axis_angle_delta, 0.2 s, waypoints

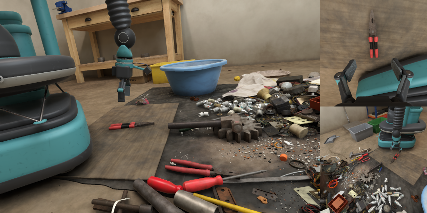R 11 374 142, -9 -16 -98, 87 -48 0, 88. Camera 750 199 314, -87 39 -29, 44 89 -11

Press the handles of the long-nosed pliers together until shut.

position: 0.0 0.0 0.3; rotation: -0.90 0.37 -0.25 0.6; gripper: 9.6
